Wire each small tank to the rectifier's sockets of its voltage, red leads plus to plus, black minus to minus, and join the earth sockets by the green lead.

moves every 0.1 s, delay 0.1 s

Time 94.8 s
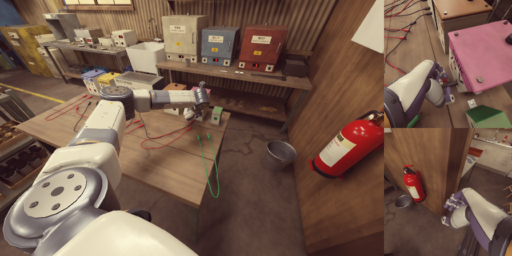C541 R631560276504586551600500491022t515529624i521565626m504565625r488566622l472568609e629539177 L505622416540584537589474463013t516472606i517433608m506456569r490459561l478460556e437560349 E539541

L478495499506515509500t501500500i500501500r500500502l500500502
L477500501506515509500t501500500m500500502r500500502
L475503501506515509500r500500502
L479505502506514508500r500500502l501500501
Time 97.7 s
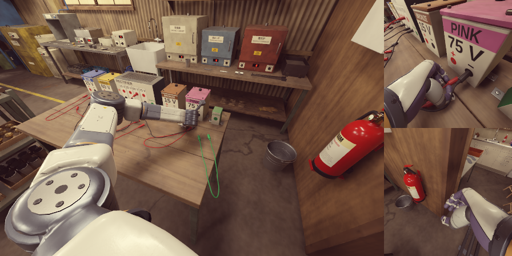C541 R631560276504586551600500491022t515529624i521565626m504565625r488566622l472568609e629539177 L500637415535586536571500430004t518470606i519445608m506456574r490460566l478461560e432564347 E539541

L500499500i500505499
L497496500t500497499i500503498
L493491501t500490496i501507495m500500497r500500497l501499498
L486490505t501484493i503512491
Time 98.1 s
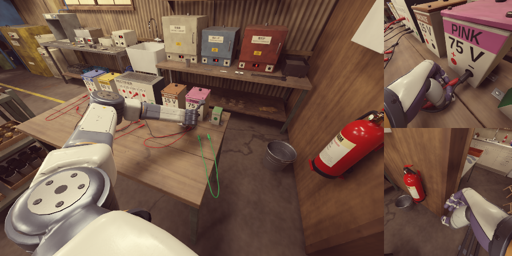C541 R631560276504586551600500491022t515529624i521565626m504565625r488566622l472568609e629539177 L499635415535586536571500430002t518469606i519447608m506456573r490460565l479461559e430564346 E539541

L482492509t501484492i503515490m500500497r500500497l501500497
L483493508498496498500t502484491m500500497r500500497l501500497
L489493503496492495500m500500497r500500497
L495492498495488493500t501489494i502512493m500500497r500500497l500500498
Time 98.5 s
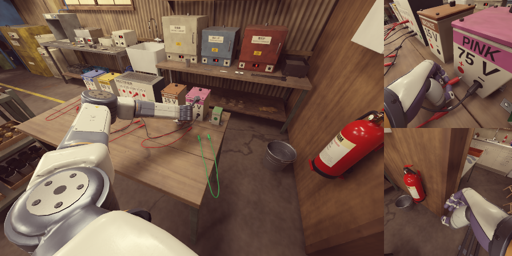C541 R631560276504586551600500491022t515529624i521565626m504565625r488566622l472568609e629539177 L493632417536586536575496434000t518466607i519447608m507456569r490460561l479460556e426562345 E539541

L498493494495487492500t500494496i501509495m500500497r500500497l500500498
L501493493495486492500m500500497l500500498
L501494493494485492500t501493496i502510495m500500497r500499497l500499498
L501494492494485492500m500500497l500499498
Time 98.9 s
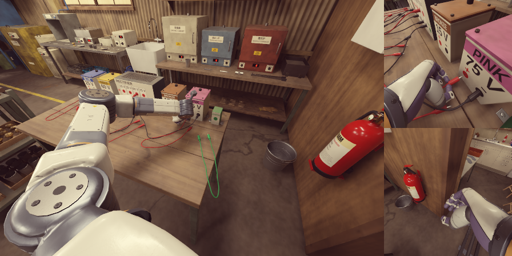C541 R631560276504586551600500491022t515529624i521565626m504565625r488566622l472568609e629539177 L492629415538585537585483450000t518467607i519447609m507456565r490460558l479460553e427562345 E539541

L501494492494486492500
L501494493495488493500
L500495496496490494500m500499499r500499499l500499499
L500498498
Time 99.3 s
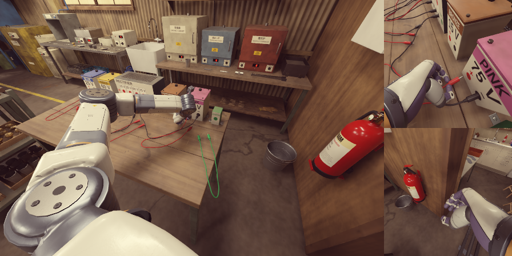C541 R631560276504586551600500491022t515529624i521565626m504565625r488566622l472568609e629539177 L493627412540583538590472466000t518467607i519447609m507456563r490459557l478459552e427561345 E539541

hold
Lr499498499
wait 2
L495493496i502509495
L489488494501500502500t500494496i501508495
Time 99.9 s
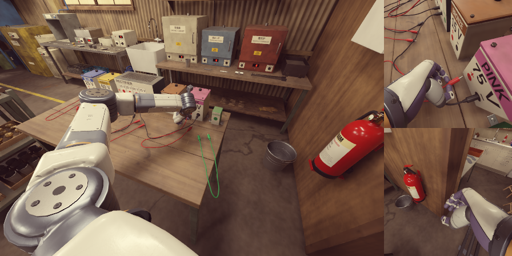C541 R631560276504586551600500491022t515529624i521565626m504565625r488566622l472568609e629539177 L493627412540583538590471468001t518467608i519447609m507455563r490457556l478458551e426561345 E539541

L480488493503501507500
L472494493505502512500
L466504496506502516500t501495497
L466513499507502516500i501505497
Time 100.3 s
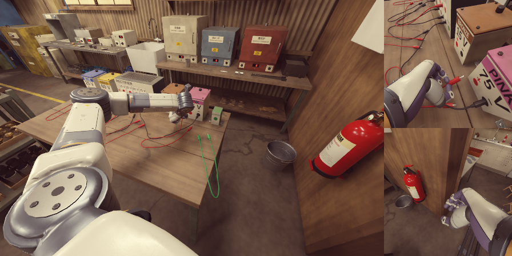C541 R631560276504586551600500491022t515529624i521565626m504565625r488566622l472568609e629539177 L484623409532585541592482465000t517465606i519449608m507455563r490457556l478458551e421560343 E539541

L475518500505502513500
L486517500504501508500
L495514500
L499512500
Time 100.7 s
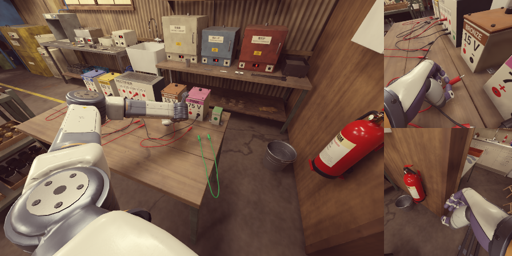C541 R631560276504586551600500491022t515529624i521565626m504565625r488566622l472568609e629539177 L475630409520586547593499463000t518465606i519449608m507455563r490457556l478458551e420562342 E539541

L500511500
L500511500t500495498i501506497
L500510500
L500509500t500495497e504500502
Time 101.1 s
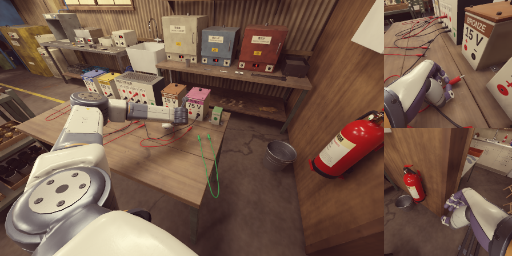C541 R631560276504586551600500491022t515529624i521565626m504565625r488566622l472568609e629539177 L474634410519586547593499463000t518465607i519449608m507455563r490457556l478458551e421563342 E539541

L500507500t500497498i500501498m500500502r500501502l500500501
Lt500502501i499492500m500501504r500502506l500501503
Lt500506501i498486500m500501509r500501506l501503506
Lt500507501i498486500m500501505r500501508l501502506
